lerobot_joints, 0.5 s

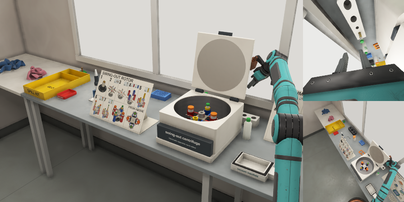R joints -33 28 57 29 75 -56, 792 598 1057, 4 58 -81, -100 7 1, 34. Base. Camera -731 -217 1773, 61 66 -44, 73 -69 -3
{"j1.pos": -32.9, "j2.pos": 27.7, "j3.pos": 56.5, "j4.pos": 28.9, "j5.pos": 74.6, "j6.pos": -55.7, "grip.pos": 31, "forward.pos": 0.0, "left.pos": 0.0, "turn_left.pos": 0.0}

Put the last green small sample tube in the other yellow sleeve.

{"j1.pos": -36.1, "j2.pos": 34.6, "j3.pos": 53.3, "j4.pos": 39.5, "j5.pos": 81.0, "j6.pos": -76.6, "grip.pos": 31, "forward.pos": 0.0, "left.pos": -0.2, "turn_left.pos": 0.0}
